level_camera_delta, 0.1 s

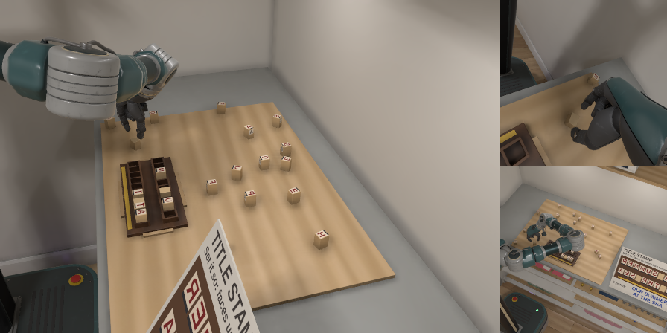R -280 580 967, -1 100 -1, -74 0 68, 21, tips 15 22 124, 15 72 125, 6 44 74, -10 40 66, -22 39 59. Base. Camera 643, 1 58 82, 100 -1 0

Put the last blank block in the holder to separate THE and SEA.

R499508500500500500499t500501500i499499500m500500500r500500500l500500500 B500500500
